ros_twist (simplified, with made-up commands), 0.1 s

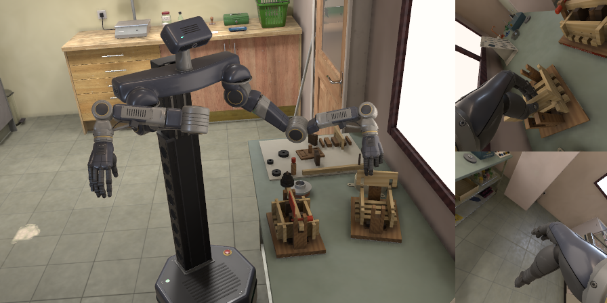R 322 -439 1151, 0 0 -100, 85 -53 0, 96, tips 15 -12 123, 21 106 124, 4 106 125, -13 107 122, -28 104 102. L 571 493 966, 11 6 -99, -73 68 -4, 6, tips 15 -36 124, 24 -56 126, 7 -57 125, -10 -38 58, -22 -42 51. Base. Camera 1590 -725 1908, -76 44 -48, 53 85 -7

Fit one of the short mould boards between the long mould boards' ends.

right_twist: {linear: {x: 0.000, y: 0.000, z: 0.000}, angular: {x: 0.00, y: 0.00, z: 0.00}}
right_gripper: {position: 0.096}
right_thumb: {thumb_x: 0.000, thumb_y: 0.000, thumb_z: 0.000}
right_index: {index_x: 0.000, index_y: 0.000, index_z: 0.000}
right_middle: {middle_x: 0.000, middle_y: 0.000, middle_z: 0.000}
right_ring: {ring_x: 0.000, ring_y: 0.000, ring_z: 0.000}
right_little: {little_x: 0.000, little_y: 0.000, little_z: 0.000}
left_twist: {linear: {x: 0.001, y: -0.008, z: -0.053}, angular: {x: 0.03, y: 0.09, z: 0.00}}
left_gripper: {position: 0.000}
left_thumb: {thumb_x: 0.000, thumb_y: 0.000, thumb_z: 0.000}
left_index: {index_x: 0.000, index_y: 0.000, index_z: 0.000}
left_middle: {middle_x: 0.000, middle_y: 0.000, middle_z: 0.000}
left_ring: {ring_x: 0.000, ring_y: 0.000, ring_z: 0.000}
left_little: {little_x: 0.000, little_y: 0.000, little_z: 0.000}
cmd_vel: {linear: {x: 0.000, y: 0.000}, angular: {z: 0.00}}
